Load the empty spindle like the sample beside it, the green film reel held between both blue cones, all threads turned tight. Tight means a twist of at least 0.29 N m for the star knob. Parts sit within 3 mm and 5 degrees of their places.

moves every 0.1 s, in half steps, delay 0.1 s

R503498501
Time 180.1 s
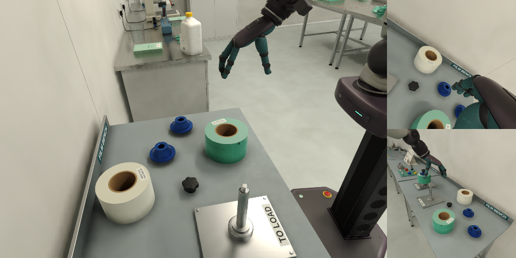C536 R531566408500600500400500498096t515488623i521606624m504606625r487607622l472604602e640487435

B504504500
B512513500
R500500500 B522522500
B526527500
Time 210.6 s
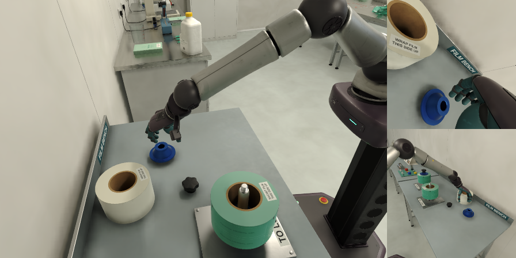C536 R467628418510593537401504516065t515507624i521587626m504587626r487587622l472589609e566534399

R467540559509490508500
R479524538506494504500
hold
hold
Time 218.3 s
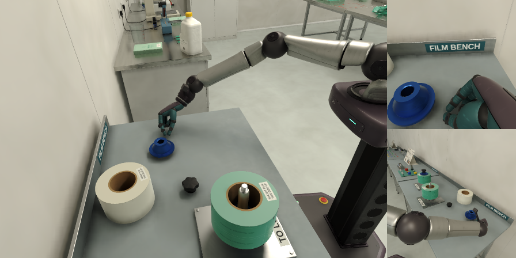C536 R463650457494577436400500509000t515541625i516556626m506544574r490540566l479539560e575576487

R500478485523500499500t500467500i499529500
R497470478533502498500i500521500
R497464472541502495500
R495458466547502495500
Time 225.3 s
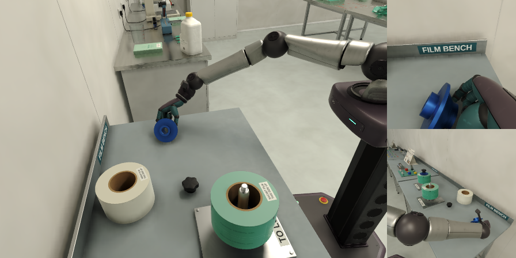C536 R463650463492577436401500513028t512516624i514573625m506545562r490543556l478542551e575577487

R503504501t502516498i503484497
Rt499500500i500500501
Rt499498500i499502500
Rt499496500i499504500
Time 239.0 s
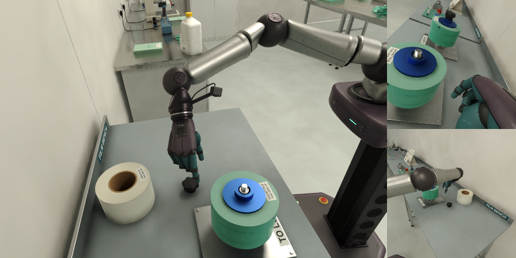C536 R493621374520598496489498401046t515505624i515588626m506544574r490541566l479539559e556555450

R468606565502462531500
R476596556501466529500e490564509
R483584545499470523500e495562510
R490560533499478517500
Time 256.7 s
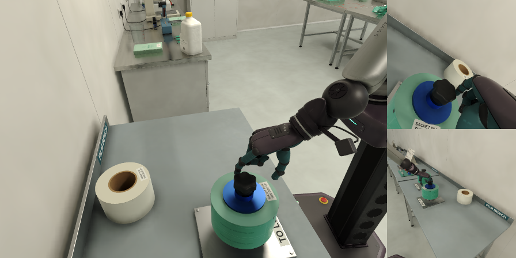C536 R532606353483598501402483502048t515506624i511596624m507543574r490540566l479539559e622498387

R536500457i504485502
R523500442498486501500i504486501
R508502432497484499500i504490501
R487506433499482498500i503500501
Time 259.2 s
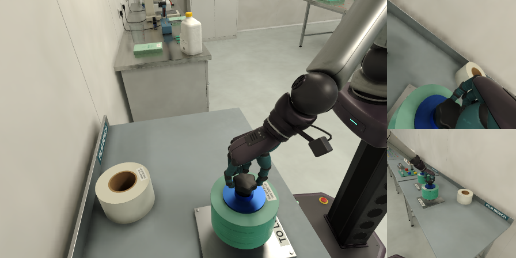C536 R522605346499600500400499493030t515515625i515578625m507543568r490540561l479540554e605500395

Rt504543485m500500497r500501497l500500498
hold
Rm500501498l500501498
Rm500501498r500501499
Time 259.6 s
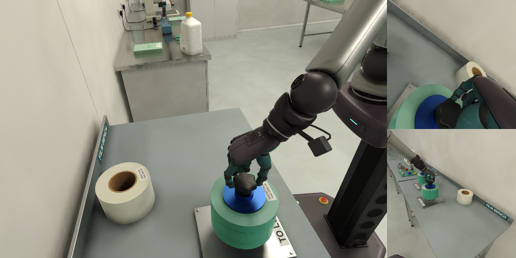C536 R522605346499600500400499493031t515515625i515578625m507544564r490541557l478541551e605500395

hold
R499496503499506498500
R498496501499520498500m500501499r499501499
R497498499499536498500
R497498497501546497500
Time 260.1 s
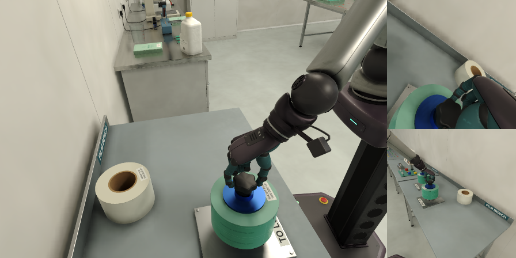C536 R521605346499600500400499501031t515515625i515578625m507545563r490542556l478541551e605500393

R497498497501552497500
R497498499499552498500
R497498499499554498500
R498498501499552498500
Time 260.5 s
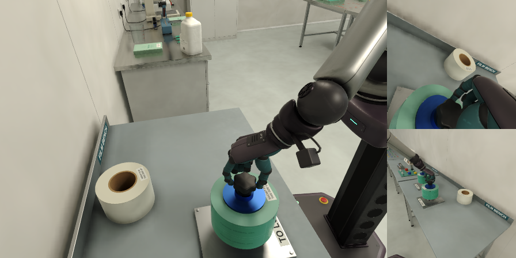C536 R521605346499600500404499529031t513515625i515578625m507545563r490542556l478541551e606503387

R498498501499552498500t507544484r500501499
R498498501499552498500
R498498501499552498500
R498498501499554498500
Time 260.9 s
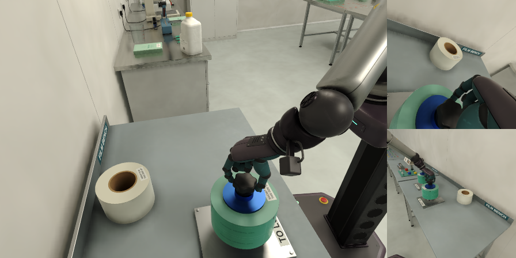C536 R521605346499600501416499555031t513516625i515578625m507545563r490543556l478541551e604507381

R498498501497554499500
R498498501497554499500t508543485
R498498501497552499500
R498498501497552499500t509544484
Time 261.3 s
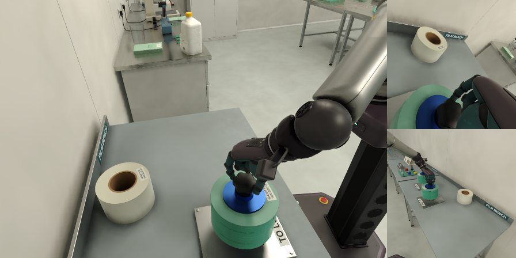C536 R521605346499600501435499576031t511516624i516578625m507545563r490543556l478541551e602512376

R499498503497552499500
R499498503497554499500
R501498504497554499500t514543484
R501498504497554499500
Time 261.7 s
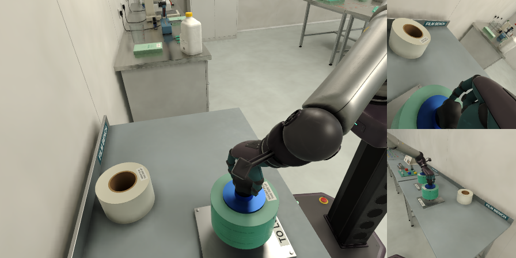C536 R520605346499600500459499591030t507517624i517578625m507545563r490543556l478541551e598518372

R501498504499548498500t517542485
R503500503499534498500
R503500503t519541485i501464489
hold
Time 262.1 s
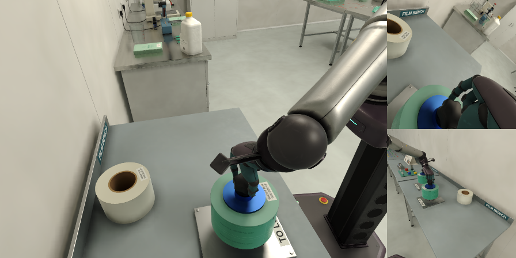C536 R520605346500600501477499597029t507518624i519578625m507545563r490543556l478541551e595523370

Rt521541485
hold
Rt516536489i499469492
Rt508516498i499487498
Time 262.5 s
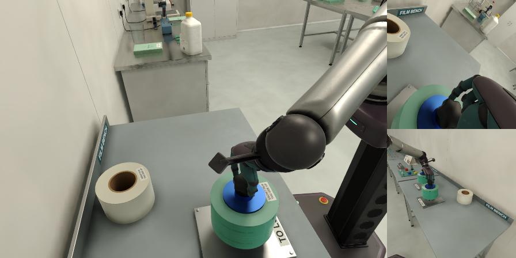C536 R520605346500600501477499597029t508518624i518579625m507545563r490543556l478541551e595523370

Rt499499500i501500500
Rt499497500i501502500
Rt499496499i500504500
Rt503484499i499514500m500499504r500499504l500500502
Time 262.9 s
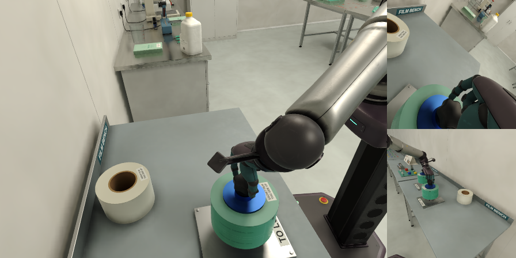C536 R520605346500600500479500598034t507514624i519582626m507545563r490543556l478541551e595523370

Rt506486500i498515500m500498507l500499503
Rt506492501i497507500m500498507r500498507l501498506
Rt504501501i497496500m500499507l500499503
Rt502503501m500500505r500501503
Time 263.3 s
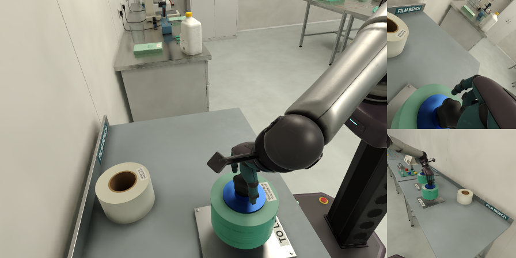C536 R520605346500600500479500598050t513503624i516592626m507543570r490541562l478540556e595523370

Rt502503500r500500502l500500502
Rr500500502
hold
Rm500500501r500500501l500500502
Rr500499501
R503488503l501500501
R503476503
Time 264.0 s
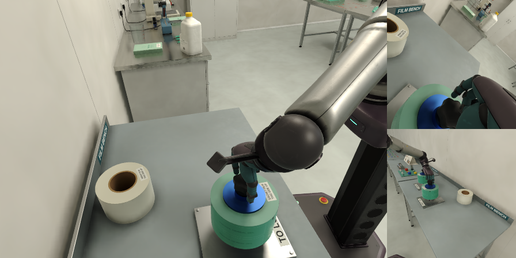C536 R520605346500600500479500598045t515506624i515589626m507543574r490540565l478540559e595523370

R503456503l501499501
R503440503
R513420508
R527406519e525452532
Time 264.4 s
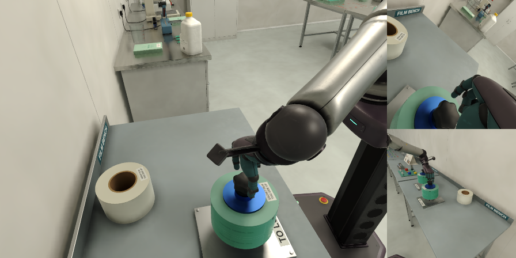C536 R521599346500600500479500598045t515506624i515589626m507543574r490540566l479539560e596520372

R545394530
R558392536
R560400537
R555412535
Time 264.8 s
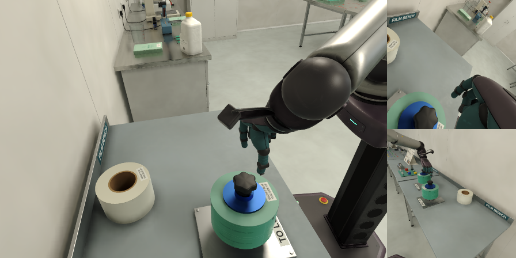C536 R527583350500600500479500598045t515506624i515589626m507543574r490540566l479539560e604509379

R540438527
hold
hold
R505496503
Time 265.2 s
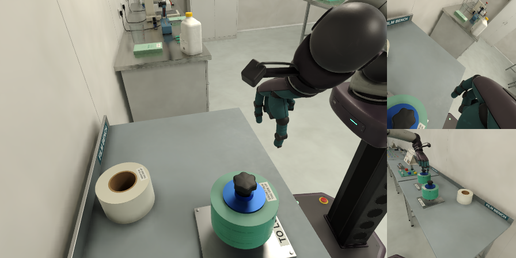C536 R533573354500600500479500598045t515506624i515589626m507543574r490540566l479539560e608504383

hold
hold
hold
hold
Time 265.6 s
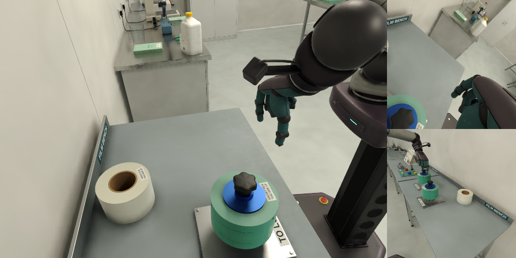C536 R533573354500600500479500598045t515506624i515589626m507543574r490540566l479539560e608504383

hold
hold
hold
hold
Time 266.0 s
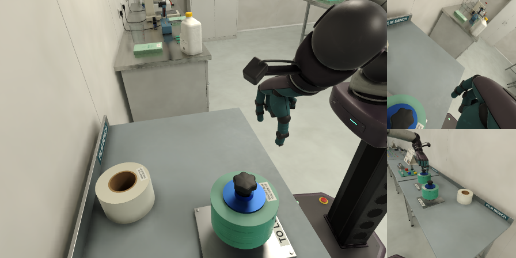C536 R533573354500600500479500598045t515506624i515589626m507543574r490540566l479539560e608504383

hold
hold
hold
hold
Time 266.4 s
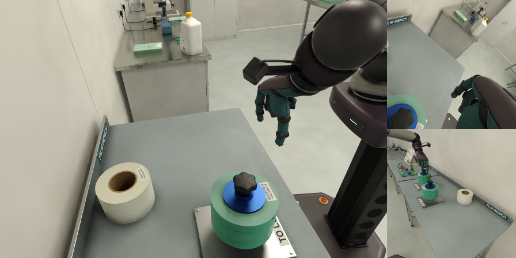C536 R533573354500600500479500598045t515506624i515589626m507543574r490540566l479539560e608504383

done
